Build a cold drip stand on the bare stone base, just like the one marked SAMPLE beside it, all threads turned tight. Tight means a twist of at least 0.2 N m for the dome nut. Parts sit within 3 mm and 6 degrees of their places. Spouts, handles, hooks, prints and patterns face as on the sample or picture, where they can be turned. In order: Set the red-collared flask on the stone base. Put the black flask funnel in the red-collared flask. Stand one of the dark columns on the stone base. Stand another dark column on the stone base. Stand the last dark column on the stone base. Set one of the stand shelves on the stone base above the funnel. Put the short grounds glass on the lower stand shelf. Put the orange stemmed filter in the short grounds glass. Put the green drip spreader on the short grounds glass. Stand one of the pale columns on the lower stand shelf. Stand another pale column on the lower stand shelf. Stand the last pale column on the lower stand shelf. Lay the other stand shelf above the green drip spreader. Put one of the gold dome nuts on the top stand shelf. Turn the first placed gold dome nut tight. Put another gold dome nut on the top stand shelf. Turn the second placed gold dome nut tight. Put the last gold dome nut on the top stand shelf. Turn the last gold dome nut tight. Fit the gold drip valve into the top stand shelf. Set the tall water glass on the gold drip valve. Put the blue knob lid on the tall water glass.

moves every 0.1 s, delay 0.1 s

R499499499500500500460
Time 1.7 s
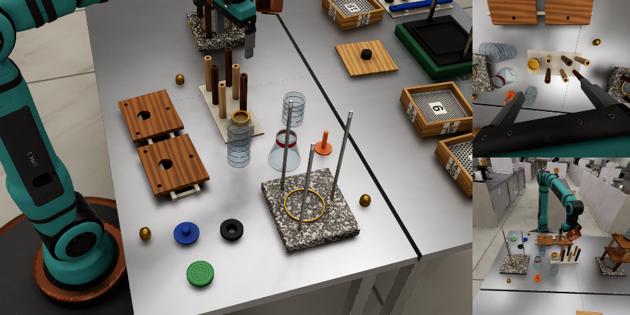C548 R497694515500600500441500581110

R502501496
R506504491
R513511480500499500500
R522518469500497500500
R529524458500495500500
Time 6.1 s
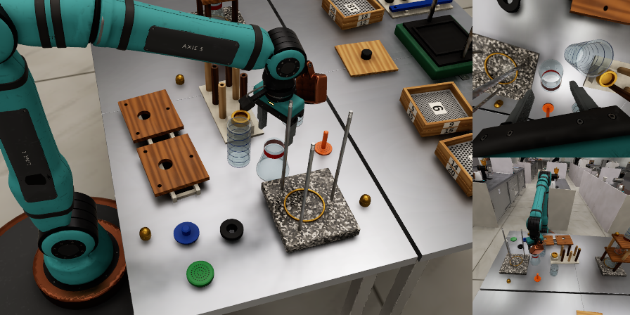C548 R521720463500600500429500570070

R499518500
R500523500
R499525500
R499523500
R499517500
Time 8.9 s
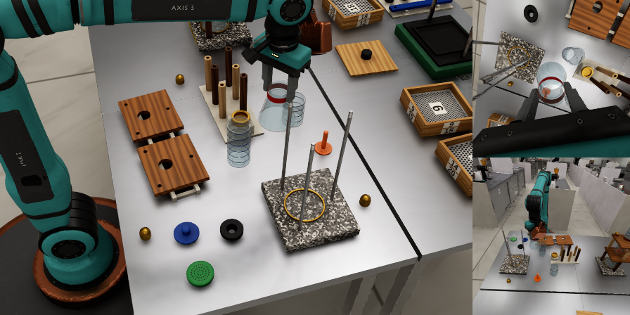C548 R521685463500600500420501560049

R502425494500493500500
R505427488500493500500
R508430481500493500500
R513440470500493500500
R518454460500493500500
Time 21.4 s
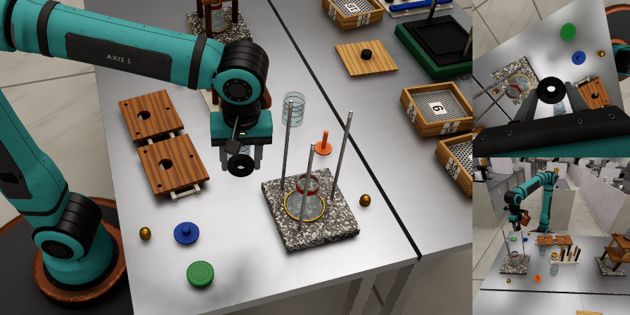C548 R501693418500600499400500493053

R547450515501485500500
R553458518501486500500
R557464519500486500500
R556471519500488500500
R552479517500491499500
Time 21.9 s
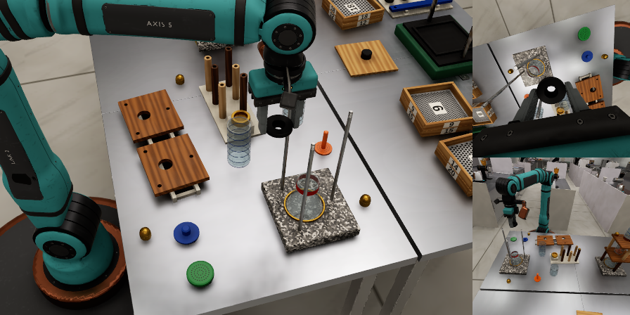C548 R520673424499600500404500473053

R542492514500494499500
R529506510
R516524506
R507541503
R501555502
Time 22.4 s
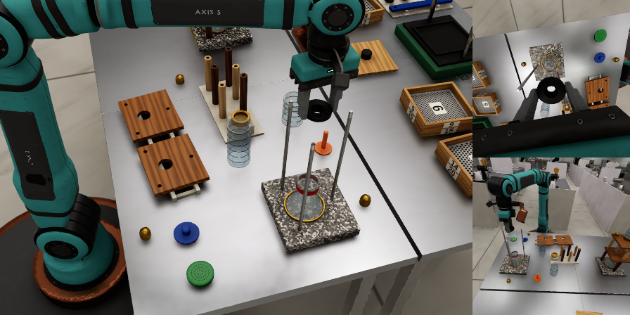C548 R537671429500600500406500465053

R499564501
R499568500
R499569500
R499564500
R498556500
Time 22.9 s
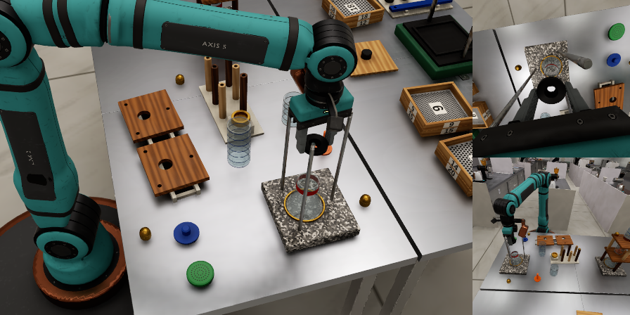C548 R538697429500600500406500465053

R498544500
R498532500
R498519501
R499509501
hold
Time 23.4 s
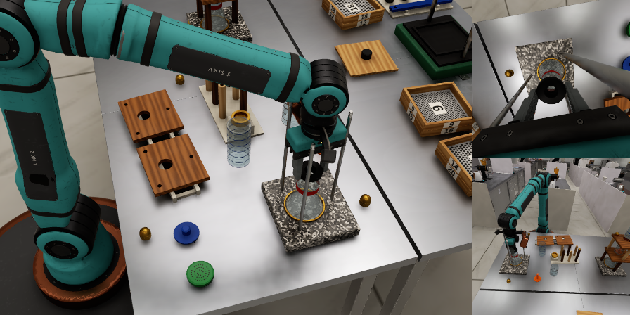C548 R538715429500600500406500465053

R499499500
hold
hold
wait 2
R499500500
R499502500
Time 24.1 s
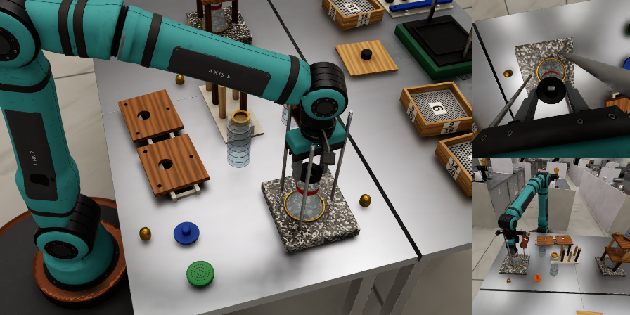C548 R537716429500600500406500465053

R499503500
R499504500
R499504500
R498505500
R498505500
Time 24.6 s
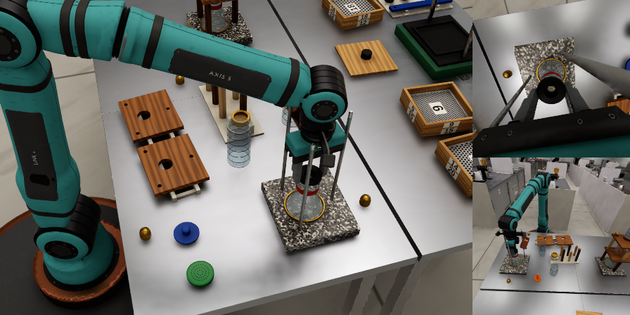C548 R538718429500600500406500465053

R498505500
R499505500
R499505501
R499504501
hold
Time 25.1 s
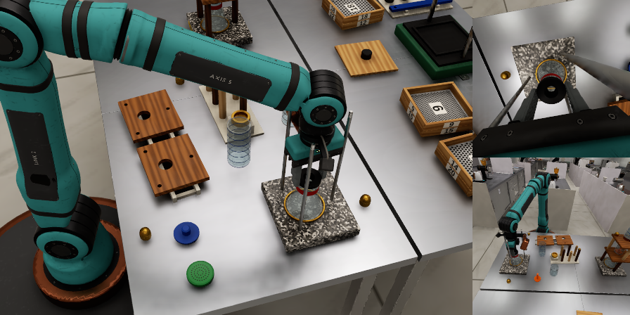C548 R537720429500600500406500465053

hold
hold
R499500500500500500511
hold
hold
hold
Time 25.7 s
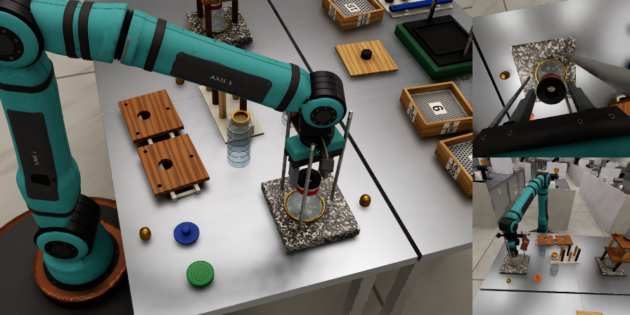C548 R537721429500600500406500465064

R499494500
R499486500
R499473500
R498457500
R498443500
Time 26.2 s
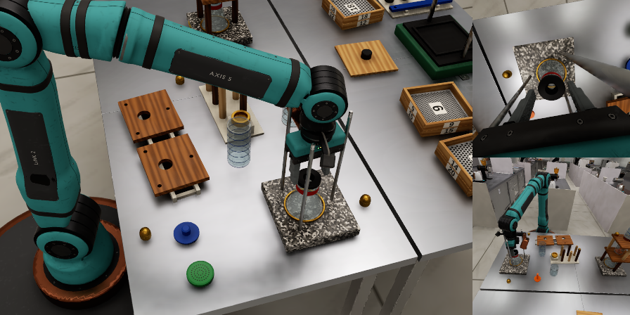C548 R538716429500600500406500465064

R499432500
R499428500
R499426500
R499426500
R498428501
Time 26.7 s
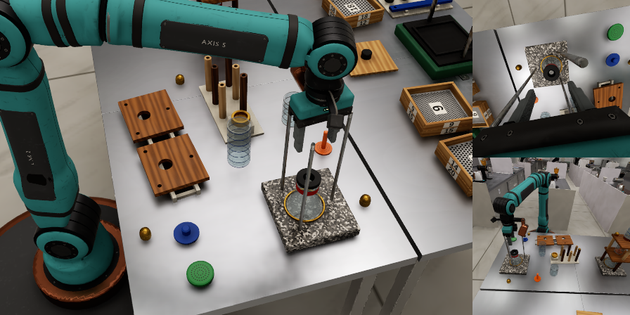C548 R538689429500600500406500465064

R497437505499501500474
R494449512496502499500
R490466521492504497500
R486482531486506495500
R483496538482508494500
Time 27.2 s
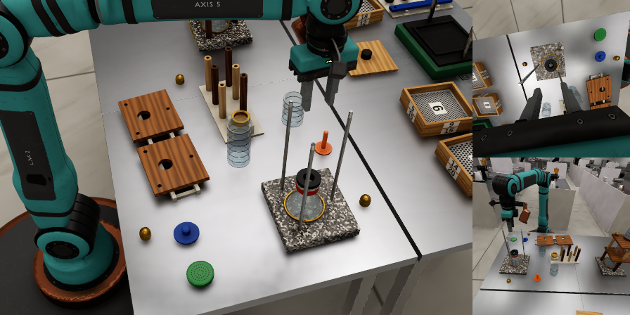C548 R536668433502600495405500467038

R481506542479509494500
R481512542478510494500
R480515542478510494500
R481518541478510495500
R480519540478510496500
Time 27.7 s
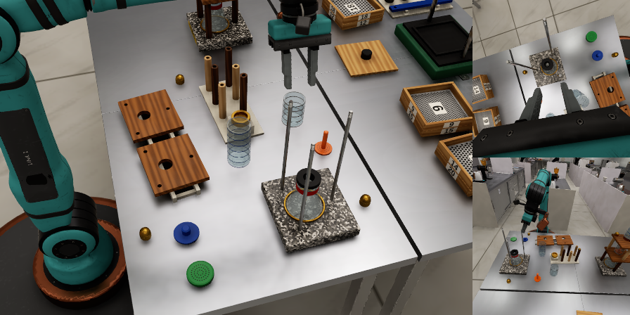C548 R529671450507593465402500481038

R481519540478510496500
R480520540477510497500
R479521543479509498500
R477523547481508499500
R476526552486507500500
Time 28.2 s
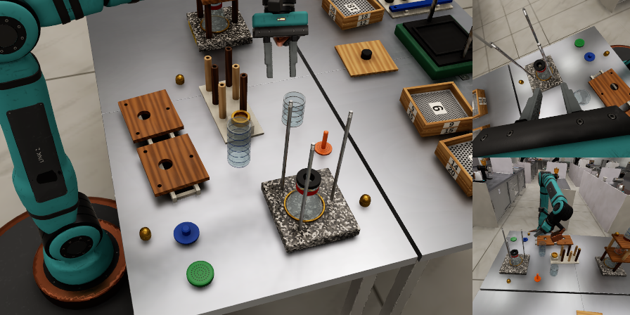C548 R521680467504577437400500494038

R475529556492504500500
R475532559
R474533560
R475535559
R476537558
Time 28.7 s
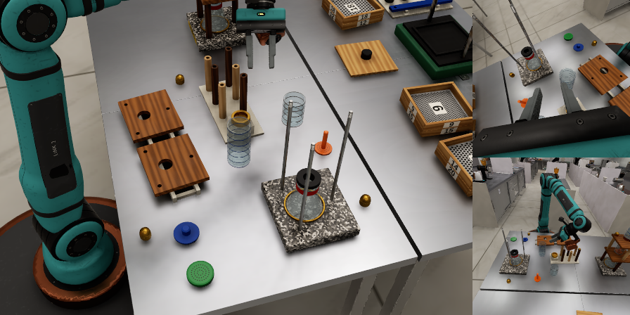C548 R513691488501570429400500499038

R478537553
R481535545
R486530533
R491524521
R495516511
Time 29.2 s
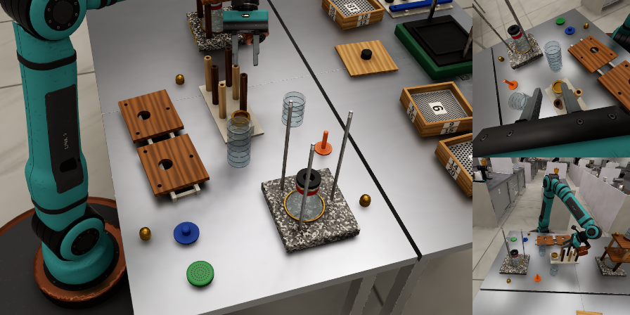C548 R504706510501570429400500499038

R497509504
hold
hold
hold
hold
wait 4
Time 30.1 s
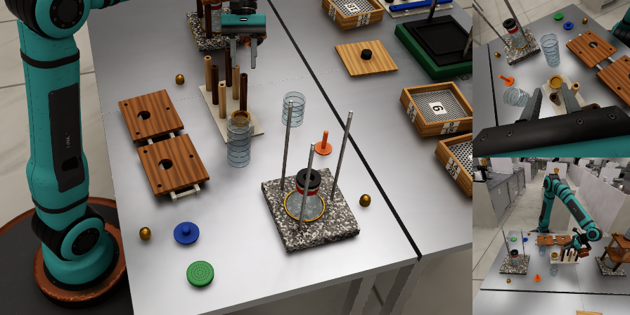C548 R503710512501571429400500499038

R500499499
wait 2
R500504499
R500512499
R500522499
R500530499
R500532499
R500530499
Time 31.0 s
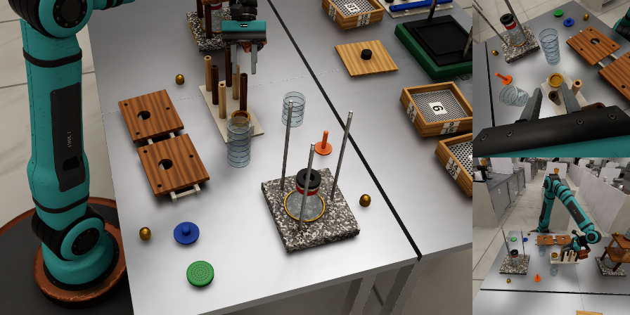C548 R503715512501571429400500499038

R500522500
R499515499
R499508499
hold
hold
